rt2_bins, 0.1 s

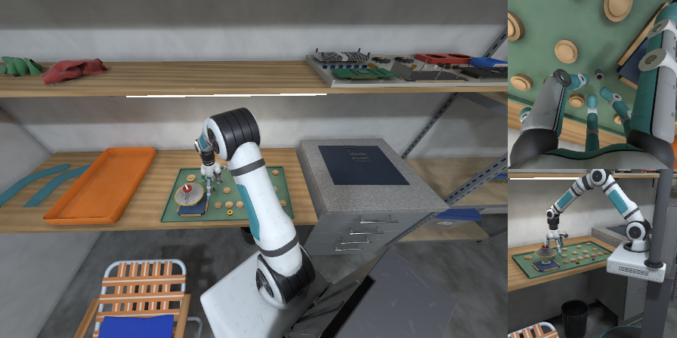R 620 -45 73, 0 0 -100, 85 53 0, 26, tips 0 -21 147, 109 -35 133, 12 17 147, -12 17 147, -113 -37 129. Base. Camera 8 138 781, 57 -42 -71, -59 -81 0

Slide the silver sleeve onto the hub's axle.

0 128 128 127 128 128 128 214 128 128 128 128 128 128 128 128 128 128 128 128 128 128 128 128 128 128
